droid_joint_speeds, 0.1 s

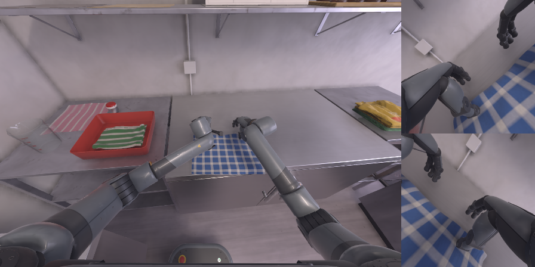R joints 19 26 -18 98 18 -57 17, 667 -210 27, 23 5 -97, 95 19 24, 66, tips 17 6 124, 27 88 125, 6 89 125, -16 89 121. L joints 41 15 -51 82 0 -63 57, 671 -32 27, 24 -2 -97, -96 14 -24, 66, tips 17 -5 123, 27 -88 125, 6 -88 124, -16 -89 121. Torso joints 672. Base. Head 0 46. Camera 128 0 558, 70 0 -72, 0 -100 0

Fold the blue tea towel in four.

[-0.09, 0.01, 0.01, 0.12, -0.02, -0.03, 0.01, 0.30, 0.000, 0.000, 0.000, 0.000, 0.000, 0.000, 0.000, 0.000, 0.000, 0.000, 0.000, 0.000, -0.07, 0.01, -0.02, 0.12, -0.06, -0.07, 0.02, 0.31, 0.000, 0.000, 0.000, 0.000, 0.000, 0.000, 0.000, 0.000, 0.000, 0.000, 0.000, 0.000, 0.000, 0.028, 0.000, 0.00, 0.00, 0.00]
